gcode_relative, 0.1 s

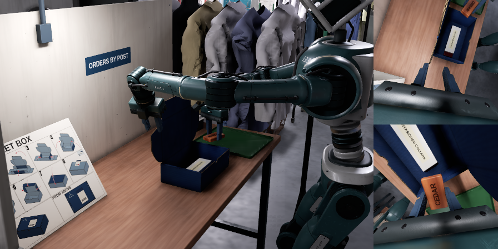R 458 -112 120, -2 -2 -100, 87 -49 -1, 44. L 595 190 244, -3 -43 -90, -100 8 0, 36. Base. Camera 69 1440 738, 29 -90 -34, -95 -31 1

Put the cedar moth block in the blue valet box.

T1 G91 G1 X3.8 Y23.2 Z-1.1 A0.0 B0.0 C0.0 S39.2
